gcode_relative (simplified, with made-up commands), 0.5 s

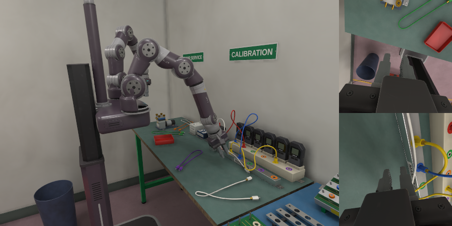R 480 -283 60, 42 -3 -91, 90 -11 42, 20. L 295 396 304, 0 0 -100, 10 -99 0, 23. Base. Camera -150 -1020 533, 40 88 -25, 91 -42 -5

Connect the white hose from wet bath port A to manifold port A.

T1 G91 G1 X40.3 Y10.1 Z19.5 A-9.4 B-19.7 C-6.7 S20.0
T2 G91 G1 X0.5 Y0.0 Z-0.2
